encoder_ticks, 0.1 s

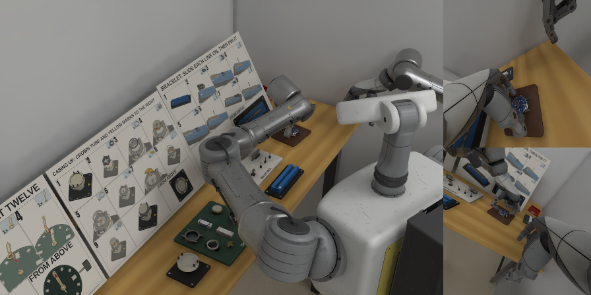R joints 0 81 14 125 88 -68 17, 509 -449 71, -4 13 -99, 94 33 1, 49, tips 11 6 134, 16 96 136, 7 47 80, -11 44 71. L joints 86 3 -70 72 60 -59 37, 641 -297 18, 1 -1 -100, -60 80 -2, 29, tips 15 -19 122, 17 -81 123, 7 -47 80, -11 -44 71. Torso joints 620. Base. Camera -513 848 1120, 65 -49 -59, -60 -80 0
2047,2973,2207,3469,3045,1271,2245,49,11,6,134,16,96,136,7,47,80,-11,44,71,3027,2087,1246,2867,2729,1379,2464,29,15,-19,122,17,-81,123,7,-47,80,-11,-44,71,620,0,0,2048

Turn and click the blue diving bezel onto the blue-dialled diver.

2046,2973,2207,3468,3045,1271,2245,49,11,6,134,16,96,136,7,47,80,-11,44,71,3029,2080,1243,2867,2706,1359,2515,26,15,-22,122,17,-78,123,7,-47,79,-11,-44,70,620,0,0,2048
